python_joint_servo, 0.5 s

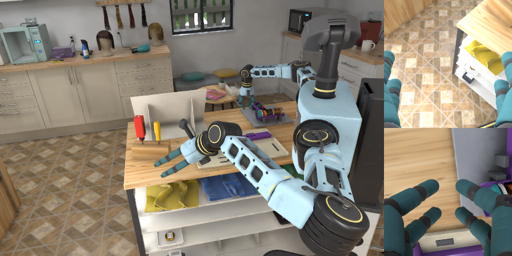R joints 96 87 -105 71 -93 79 -36, 402 -644 109, 2 -11 -99, -93 -36 2, 17, tips 19 -17 131, 19 16 130, -19 16 131, -19 -16 131. L joints 80 99 -62 139 -99 52 -60, 463 276 315, 75 -25 -61, -32 -95 0, 112, tips 19 66 131, 19 -66 131, -19 -66 131, -19 66 131. Torso joints 686. Base. Camera 150 930 793, 32 -83 -46, -94 -33 -6
right.servo_j([1.680, 1.515, -1.834, 1.239, -1.619, 1.373, -0.635])
right.gripper.move(0.017)
right.move_thumb(0.019, -0.017, 0.131)
right.move_index(0.019, 0.016, 0.130)
right.move_middle(-0.019, 0.016, 0.131)
right.move_ring(-0.019, -0.016, 0.131)
left.servo_j([1.390, 1.727, -1.089, 2.430, -1.733, 0.911, -1.051])
left.gripper.move(0.112)
left.move_thumb(0.019, 0.066, 0.131)
left.move_index(0.019, -0.066, 0.131)
left.move_middle(-0.019, -0.066, 0.131)
left.move_ring(-0.019, 0.066, 0.131)
torso.move(0.686)
base.move(0.000, 0.000, 0.000)

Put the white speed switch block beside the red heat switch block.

right.servo_j([1.760, 1.275, -1.953, 1.507, -1.675, 1.467, 0.063])
right.gripper.move(0.019)
right.move_thumb(0.019, -0.018, 0.131)
right.move_index(0.019, 0.017, 0.131)
right.move_middle(-0.019, 0.018, 0.131)
right.move_ring(-0.019, -0.018, 0.131)
left.servo_j([1.408, 1.728, -1.104, 2.430, -1.730, 0.914, -1.053])
